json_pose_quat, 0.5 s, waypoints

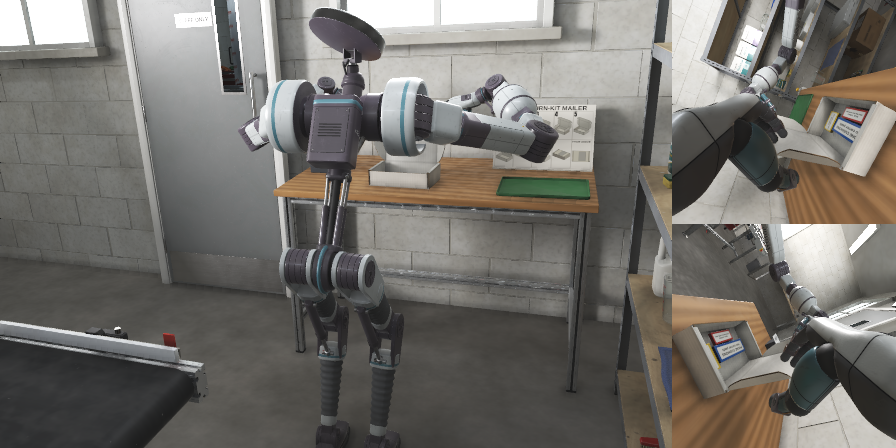R 811 -187 1063, 42 45 -79, -35 88 31, 62, tips 22 17 153, 30 99 154, 5 100 155. L 832 162 1064, 36 -50 -78, 46 83 -32, 62, tips 22 -17 153, 30 -99 154, 6 -100 155. Base. Camera -1723 -639 1519, 88 34 -33, 34 -94 -5
{"right": {"position": [0.811, -0.187, 1.063], "rotation": [0.252, -0.133, 0.937, 0.202], "gripper": 0.062, "thumb": [0.022, 0.017, 0.153], "index": [0.030, 0.099, 0.154], "middle": [0.005, 0.100, 0.155]}, "left": {"position": [0.832, 0.162, 1.064], "rotation": [0.242, 0.189, 0.926, -0.222], "gripper": 0.062, "thumb": [0.022, -0.017, 0.153], "index": [0.030, -0.099, 0.154], "middle": [0.006, -0.100, 0.155]}, "base": [0.000, 0.000, 0.000]}

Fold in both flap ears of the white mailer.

{"right": {"position": [0.842, -0.190, 1.094], "rotation": [0.156, -0.267, 0.927, 0.213], "thumb": [0.021, 0.017, 0.153]}, "left": {"position": [0.862, 0.161, 1.095], "rotation": [0.144, 0.321, 0.908, -0.226], "thumb": [0.021, -0.017, 0.154], "middle": [0.006, -0.099, 0.155]}}
